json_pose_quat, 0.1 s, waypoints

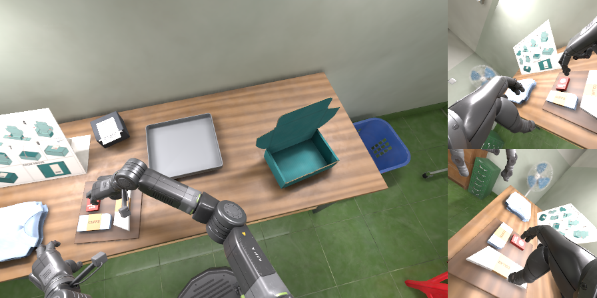R 601 92 119, 6 17 -98, 35 92 18, 83, tips 15 -2 124, 23 96 125, 6 96 126, -10 40 66, -21 39 60. L 468 226 192, 31 17 -93, -83 -43 -36, 70, tips 15 -4 125, 23 -89 125, 6 -89 125, -10 -40 66, -21 -39 59. Base. Camera 241 -186 910, 40 -18 -90, -46 -89 -3
{"right": {"position": [0.601, 0.092, 0.119], "rotation": [0.015, 0.180, 0.979, 0.090], "gripper": 0.083, "thumb": [0.015, -0.002, 0.124], "index": [0.023, 0.096, 0.125], "middle": [0.006, 0.096, 0.126], "ring": [-0.010, 0.040, 0.066], "little": [-0.021, 0.039, 0.060]}, "left": {"position": [0.468, 0.226, 0.192], "rotation": [0.158, -0.842, 0.508, -0.090], "gripper": 0.070, "thumb": [0.015, -0.004, 0.125], "index": [0.023, -0.089, 0.125], "middle": [0.006, -0.089, 0.125], "ring": [-0.010, -0.040, 0.066], "little": [-0.021, -0.039, 0.059]}, "base": [0.000, 0.000, 0.000]}

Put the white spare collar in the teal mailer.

{"right": {"position": [0.601, 0.092, 0.095], "rotation": [0.014, 0.181, 0.981, 0.071]}, "left": {"position": [0.468, 0.233, 0.192], "rotation": [0.163, -0.877, 0.443, -0.092], "ring": [-0.010, -0.041, 0.066]}}
